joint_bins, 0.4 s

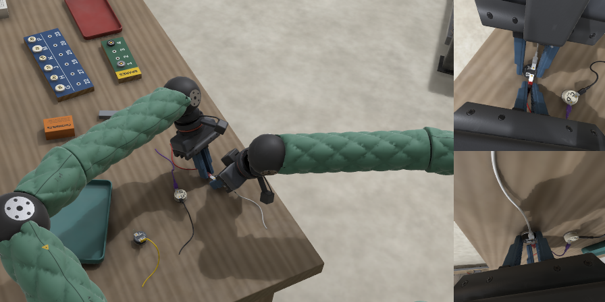R joints 96 37 -95 114 70 -62 46, 778 0 19, 44 32 -84, -59 81 0, 28. L joints 103 27 -106 85 127 -83 84, 808 26 22, -36 -22 -91, -53 85 0, 9. Torso joints 481. Camera -223 392 1347, 61 -25 -75, -29 -95 7

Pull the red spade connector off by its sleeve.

128 128 128 128 128 128 128 0 132 134 124 137 129 146 163 1 127
